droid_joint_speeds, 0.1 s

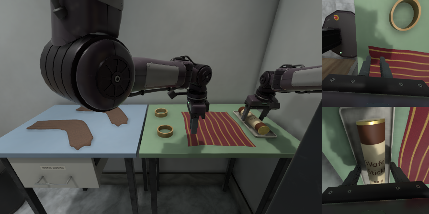R joints -3 -2 6 80 0 -63 -6, 473 -252 32, 24 0 -97, 1 100 0, 72. L joints -10 10 -30 97 -29 -82 -31, 319 62 69, 0 0 -100, 100 0 0, 22. Torso joints 916. Base. Camera -156 167 379, 91 4 -42, 4 -100 -1

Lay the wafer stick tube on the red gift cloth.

[0.03, 0.00, -0.02, -0.07, 0.02, 0.04, 0.01, 0.63, 0.00, -0.01, 0.00, -0.01, 0.00, 0.00, 0.00, 0.80, 0.000, 0.000, 0.000, 0.00]
